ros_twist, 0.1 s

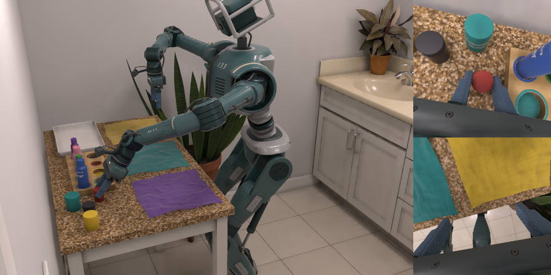R 365 -176 160, 0 0 -100, 11 -99 0, 110. L 607 340 35, 61 11 -79, 16 -99 -1, 33. Base. Camera 478 1645 785, -17 -90 -40, -98 19 -1

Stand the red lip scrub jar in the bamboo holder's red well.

right_twist: {linear: {x: 0.000, y: 0.000, z: 0.000}, angular: {x: 0.00, y: 0.00, z: 0.00}}
right_gripper: {position: 0.110}
left_twist: {linear: {x: 0.000, y: 0.000, z: 0.019}, angular: {x: 0.00, y: 0.00, z: 0.00}}
left_gripper: {position: 0.029}
cmd_vel: {linear: {x: 0.000, y: 0.000}, angular: {z: 0.00}}
